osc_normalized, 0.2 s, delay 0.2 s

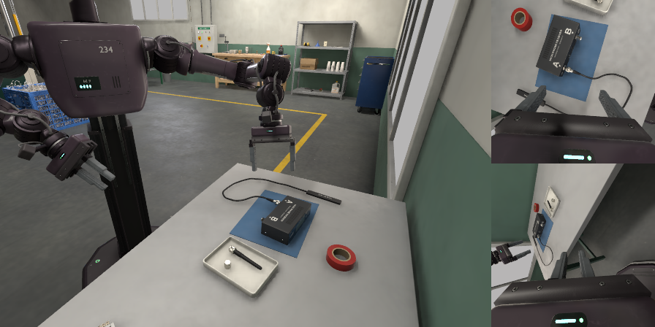R 403 -41 124, 47 61 -64, -11 -68 -72, 22. L 518 398 113, 32 -9 -94, -70 -70 -16, 104. Camera 1069 -7 457, -78 44 -44, 49 87 1

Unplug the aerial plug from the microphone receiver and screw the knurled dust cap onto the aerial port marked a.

[0.041, 0.277, -0.027, -0.092, -0.233, 0.176, 0.60, 0.146, -0.050, -0.039, 0.044, 0.089, -0.079, -0.89]
